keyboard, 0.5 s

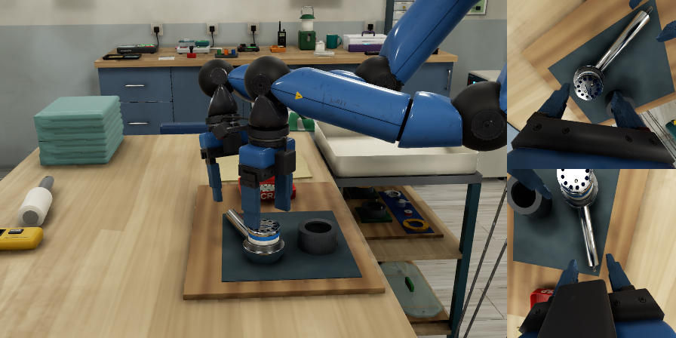R -43 395 949, 12 95 -28, -92 1 -39, 54. L 21 373 815, 0 100 0, 62 0 78, 77. Base. Camera 473, 0 34 94, 100 1 0

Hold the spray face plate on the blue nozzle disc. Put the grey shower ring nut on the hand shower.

L> d72 f4 w28 z15
